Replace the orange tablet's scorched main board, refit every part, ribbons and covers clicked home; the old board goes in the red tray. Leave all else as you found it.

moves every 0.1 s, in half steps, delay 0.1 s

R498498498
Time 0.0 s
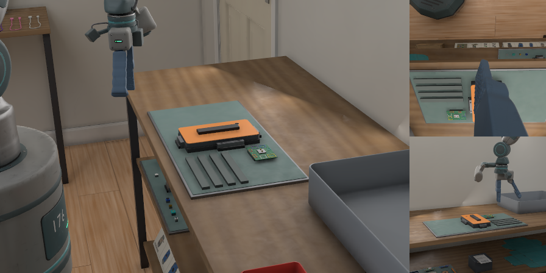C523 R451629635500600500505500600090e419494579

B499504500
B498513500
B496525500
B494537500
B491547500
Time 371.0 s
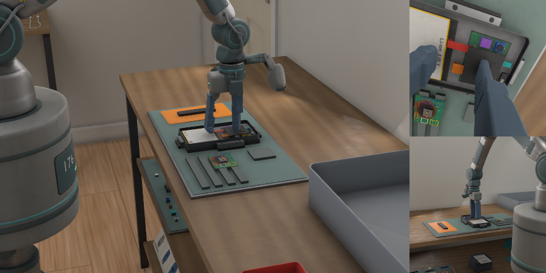C523 R514666657501600500597499525056e462525633

R496514498500500502500
R496518498
R496520498
R496520498
R496522498
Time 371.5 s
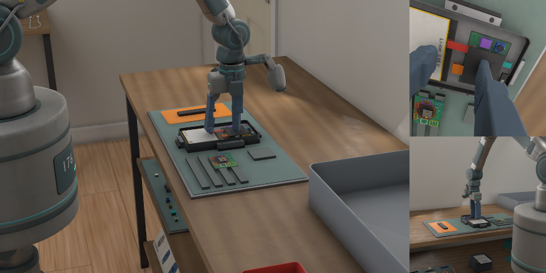C523 R514667657501600500597499525056e463526634

R496518498
R496512498
R496506498
R496500498
hold
hold
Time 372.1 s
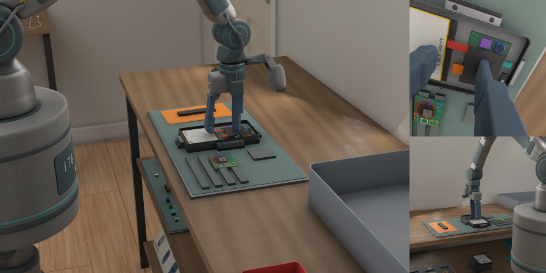C523 R514667657500600500597500525056e462525633

R496486498
R496474501500496498472
R487468521500480496500
R474474543503462494500
R466484562505444493500
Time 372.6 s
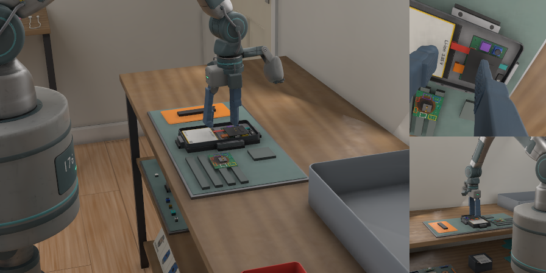C523 R513663659501600500595499531055e460522634

R463492572505434491500
R460496576507430491500
R458498577509430493500
R458498575511430495500
R460498576511430495500
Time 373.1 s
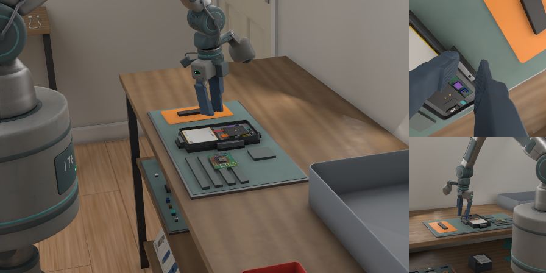C523 R502661681507599509554489583028e452519643

R460498576512430498500
R460498578512430500500
R460498576514432500500
R463500570512438501500
R471510553510452501500
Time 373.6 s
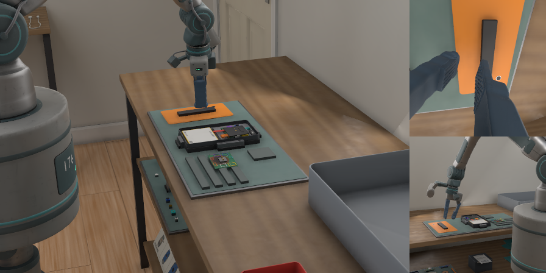C523 R492661700500598520498480598028e448522650

R479520536508466503500
R490520517506482503500
R498516504
R498508498
hold
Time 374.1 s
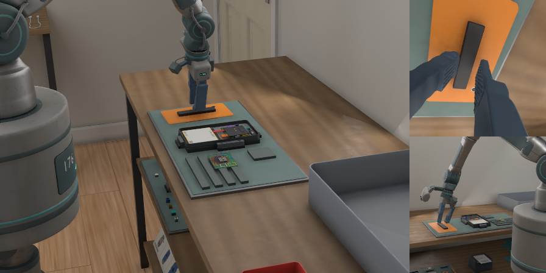C523 R488666709493597524472475592028e450528655

hold
hold
R498502498
R496508498
R496516498
R496518498
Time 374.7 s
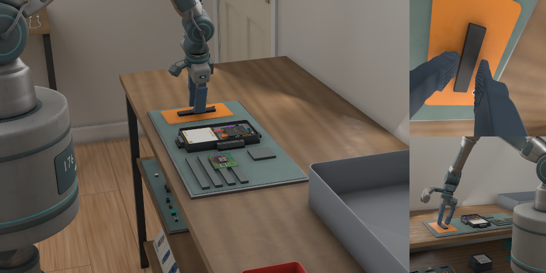C523 R488668709493597525472474593028e450529655

R496514498
hold
R498502498
hold
R498500498500500500500
hold
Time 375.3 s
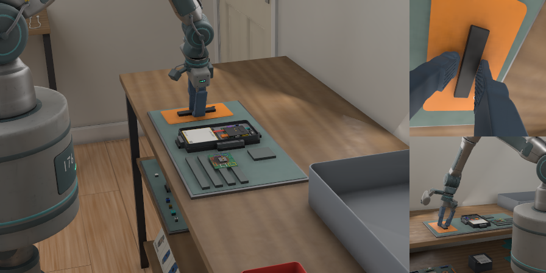C523 R488671709493597524472475593028e451531656

hold
R498502498500500500490
R498504498500500500490
R498504498500500500490
R498504498502500500489
hold
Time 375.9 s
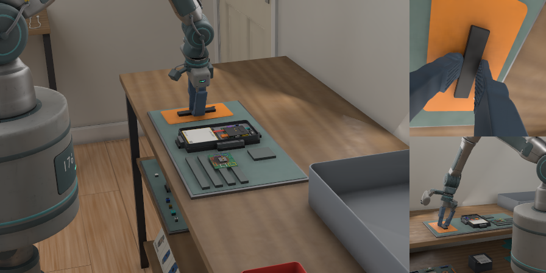C523 R488671709493597524472475593023e451531656

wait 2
R498500498
R498496498
R498490498
R498484498
R496476498
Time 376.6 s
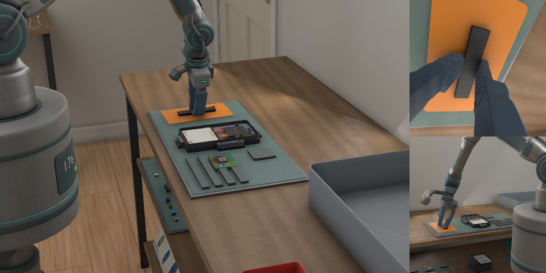C523 R488671709493597525472474592022e451530656

R499472496
R504466480
R511466459
R518476436500502500500
R522490418
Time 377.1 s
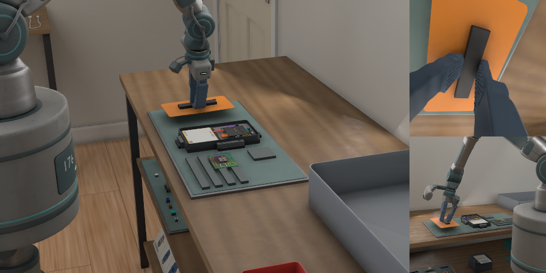C523 R489664704493597525472474592022e450524651

R525496412500502500500
R525496412
R523498410
R523498412498502500500
R523496414
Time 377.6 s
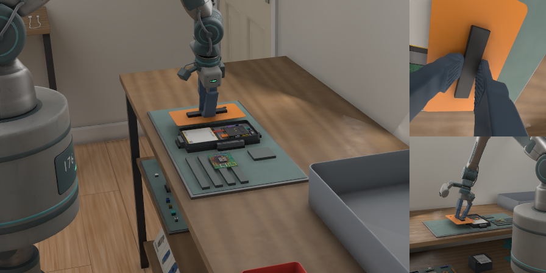C523 R495662684493596525473474593022e456520638

R522496420500502500500
R519498432500502500500
R515498447
R508500467
R504502480
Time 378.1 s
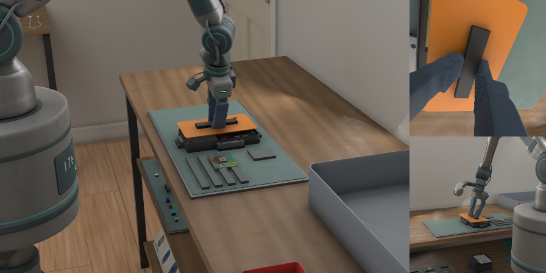C523 R502662662493596526475473593022e460519627

hold
R499498496
hold
hold
R498500500
R498502500
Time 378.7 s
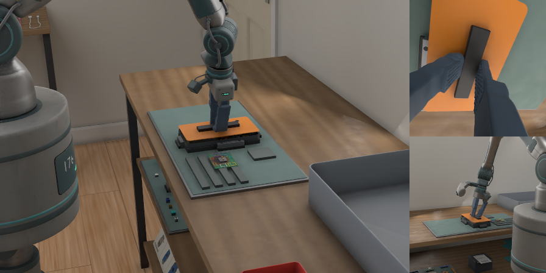C523 R503663659494597525475474593022e461519626

R498504500
R498502500
R498502500
R498502498
hold
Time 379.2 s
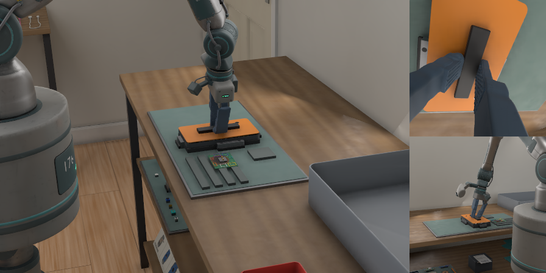C523 R503665660493597525475474593022e462520626

hold
R498502500
R496506498
R496510498
R496514498
R496518500
R496520500
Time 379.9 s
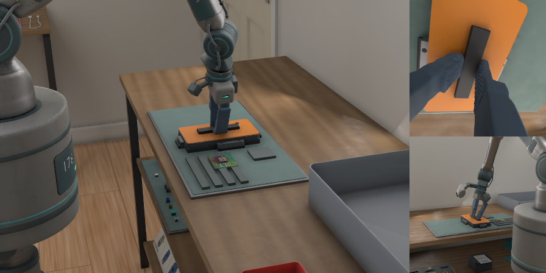C523 R503665660494597525475474593022e462520626

R496524500
hold
R496518500498500500500
R496512500
R498506500
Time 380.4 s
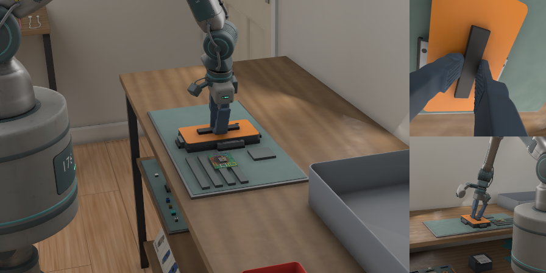C523 R503665660494597525475474593022e462521626

R498500500
R498498500
hold
hold
R498496500
R498494500
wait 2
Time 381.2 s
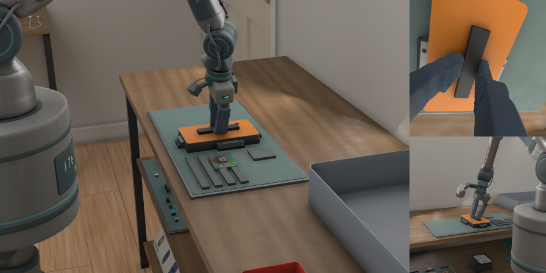C523 R503665660494597525475474593022e462520626

R498494500500500500510
R498494500500500500505
hold
hold
hold
R498498498
